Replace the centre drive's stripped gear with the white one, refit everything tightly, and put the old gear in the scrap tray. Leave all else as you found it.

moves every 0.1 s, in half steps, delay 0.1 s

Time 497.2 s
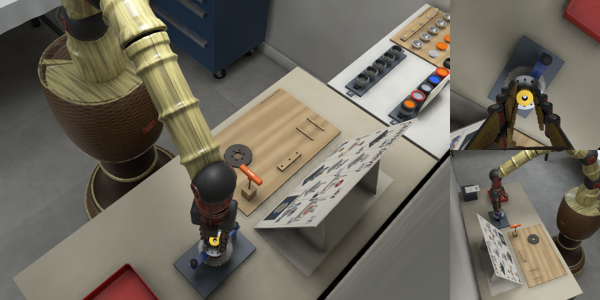C556 R498725339500600500405500530026e448604416

R499496506500626500500
R500496504498626499500
R500496504498626499500
R500496504498626499500
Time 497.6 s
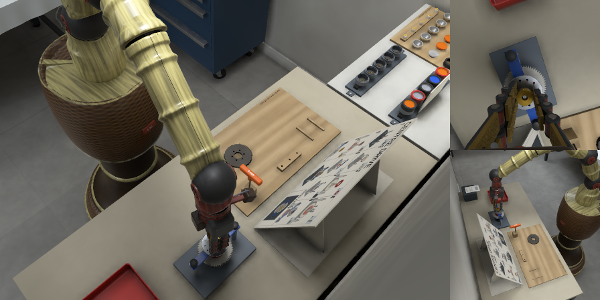C556 R498725340500600500463500593026e448605416

R500496504498626499500
R500496504498626499500
R501496503498618499510
R501496503498578499500
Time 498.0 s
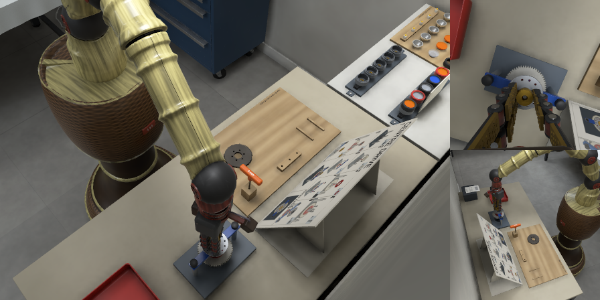C556 R499725340500600500549500587026e448605416

hold
hold
hold
R498496503500500500500
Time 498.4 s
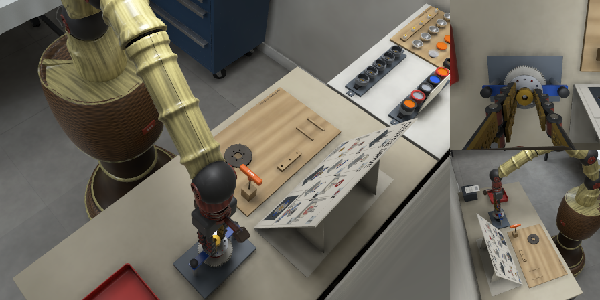C556 R499725340500600500568500573033e448605416

hold
hold
hold
R501496503500450500500
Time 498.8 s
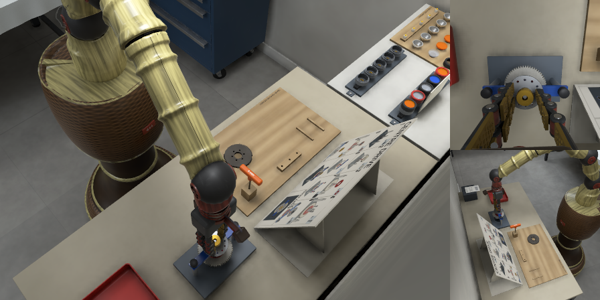C556 R498725340500600500568500573036e448605416

R501496503500400500500
R501496503500376500500
R498496503500374500500
R498496503500374500500
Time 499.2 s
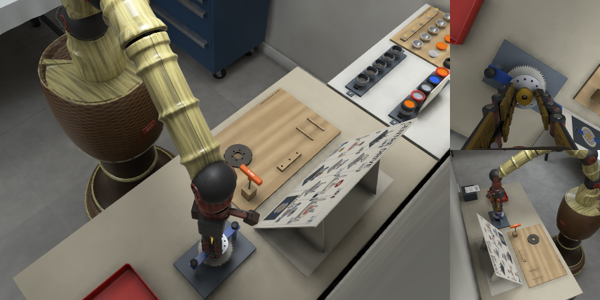C556 R499725340500600500509500600036e448605416

R498496503500374500500
R501496503500374500500
R501498503500374500500
R499498502500374500500
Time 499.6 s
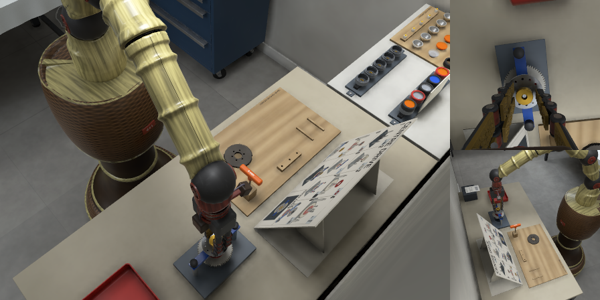C556 R499725340500600500428500569036e448605416

R498496503499374502500
R498496503499374502500
R500496504500374500500
R498496503502374501500
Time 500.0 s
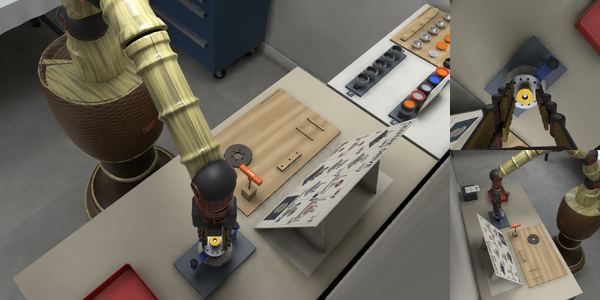C556 R499725340500600500403500476036e448604416

R499496502502374501500
R499496502500374500500
R501496503500374500500
R499496502500374500500
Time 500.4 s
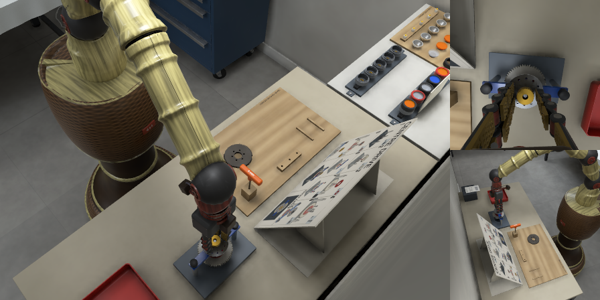C556 R498725340500600500448500415036e448605416

R501496503500374500500
R499496502500374500500
R501496503498374499500
R498496503500374500500
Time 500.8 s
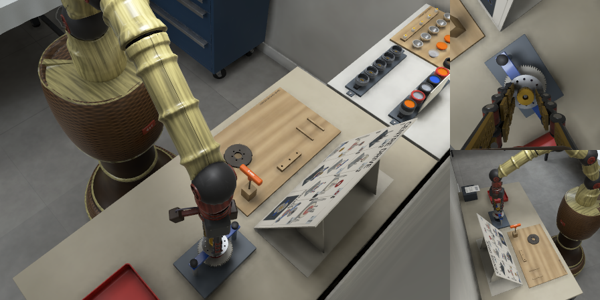C556 R499725340500600500534501406036e448605416

R498496503500374500500
R501496503500374500500
R501496503500376500500
R501496503500376500500
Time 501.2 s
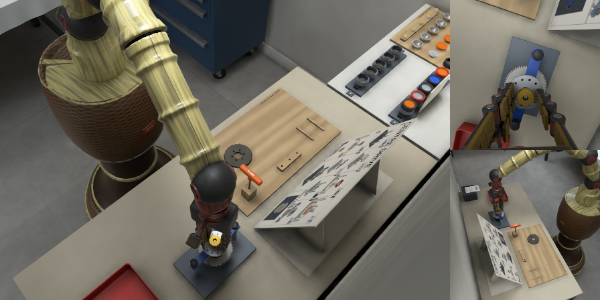C556 R499725340500600500594500467036e448605416

R498496503500382500486
R498496503500422500500
hold
hold
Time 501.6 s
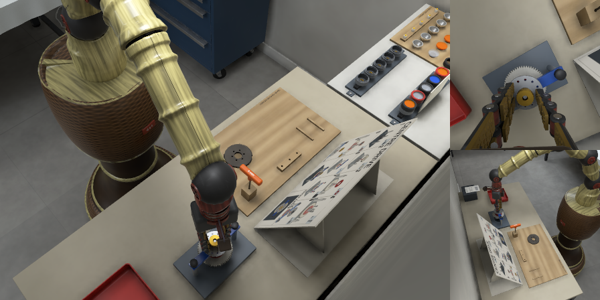C556 R498725340500600500594500533036e448605416

R501496503498500499500
hold
hold
hold
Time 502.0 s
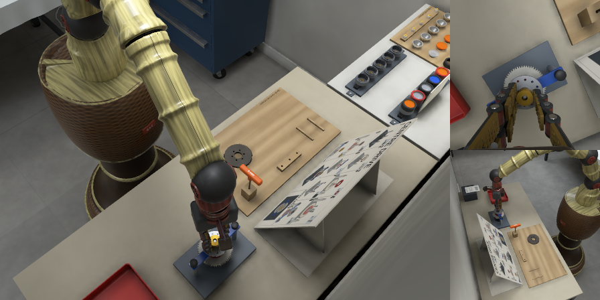C556 R499725340500600500594500533026e448604416

R499496502500500500494
hold
hold
R499496502500550500500
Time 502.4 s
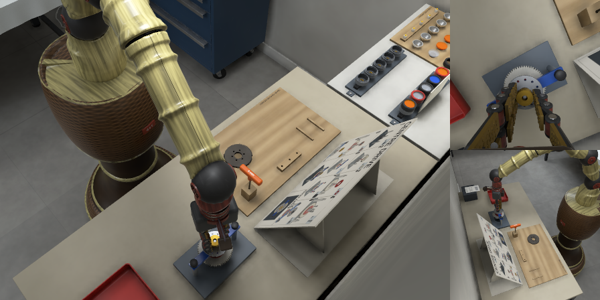C556 R499725340500600500594500533026e448605416

R499496502500600500500
R499496502500624500500
R498496503500624500500
R498496503500626500500
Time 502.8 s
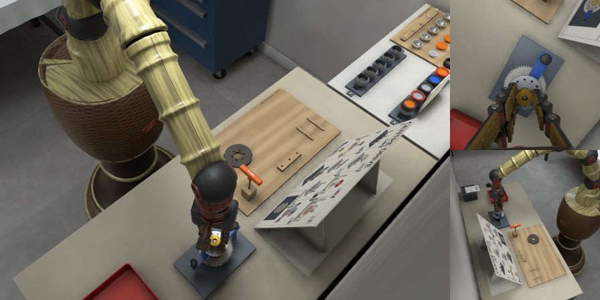C556 R499725340500600500591500458026e448605416

R498496503500626500500
R496496502498626499500
R495496504498626499500
R497496505500626500500
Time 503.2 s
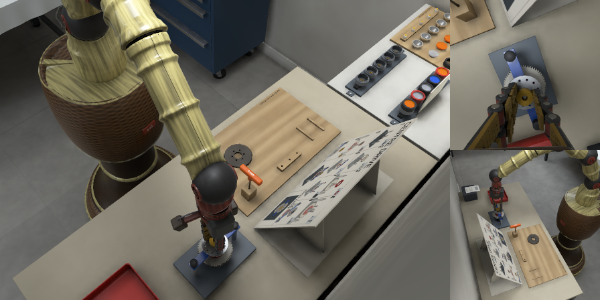C556 R499725340500600500535500406026e448605416

R497496505500626500500
R497496505500626500500
R497496505500626500500
R497496505500626500500
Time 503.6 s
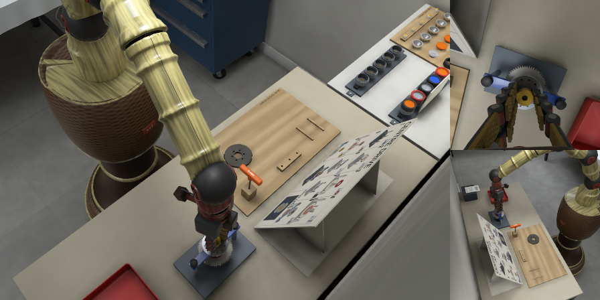C556 R499725339500600500440500420026e448605416

R499496506500626500500
R499496506500626500500
R499496506500626500500
R499496506500626500500
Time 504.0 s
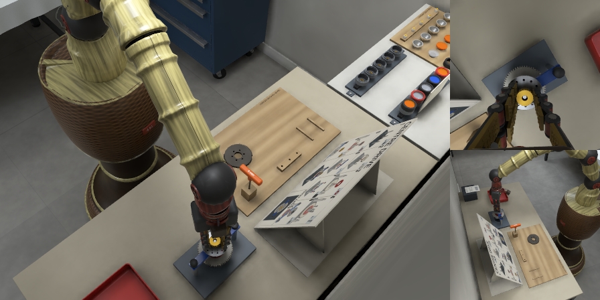C556 R499725339500600500400500497026e448605416

R499496506500626500500
R499496506500626500500
R500496507498626499500
R501496506498626499500
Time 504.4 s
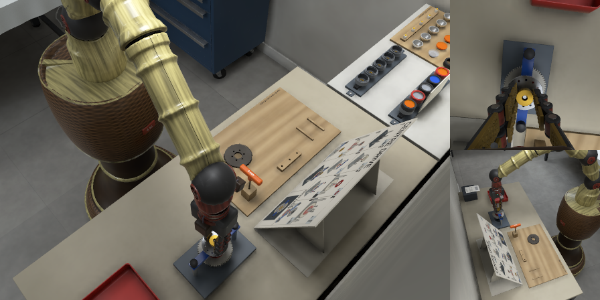C556 R498725339500600500435500576026e448605416

R501496506500626500500
R500496504501626498500
R500496504498628499500
R500496504498628499500
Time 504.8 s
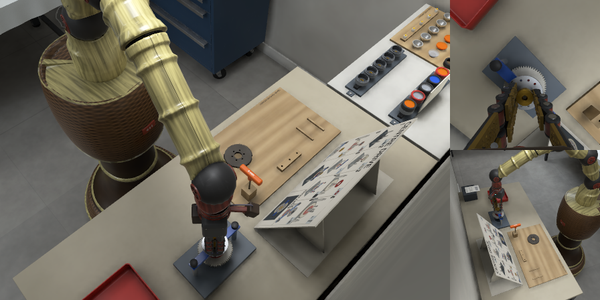C556 R498725340500600500518500598026e448605416

R501496503498618499510
R501496503500576500500
R501496503500530500500
hold
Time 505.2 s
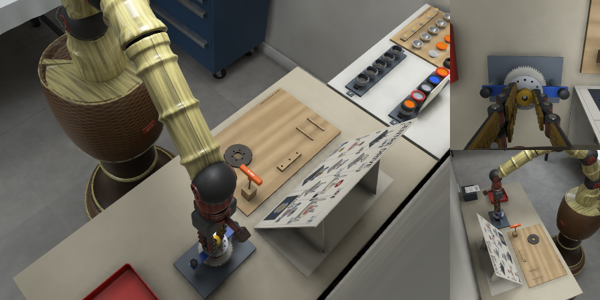C556 R499726340500600501568500573026e448605416

R501496503498500499500
R498496503
R498496503
hold
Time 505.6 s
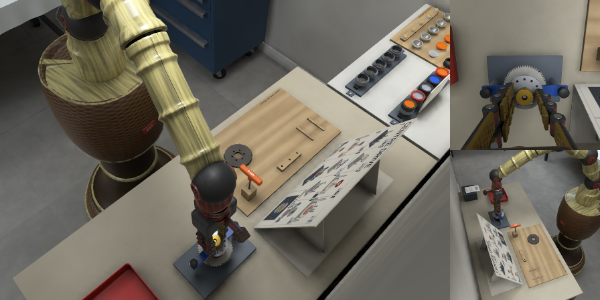C556 R499725340500600500568500573036e448605416

hold
R501498503500450500500
R501496503500400500500
R498496503500376500500
R498496503500374500500
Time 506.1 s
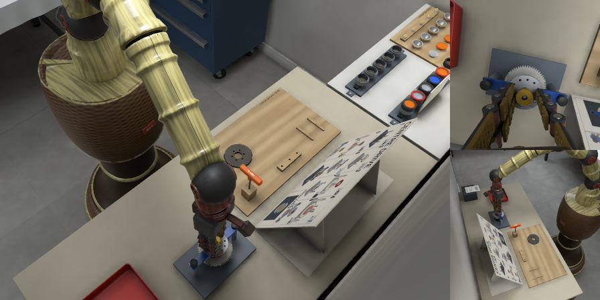C556 R499726340500600500540500591036e448605416

R498496503499374502500
R501496503499374502500
R501496503500374500500
R498496503502374501500
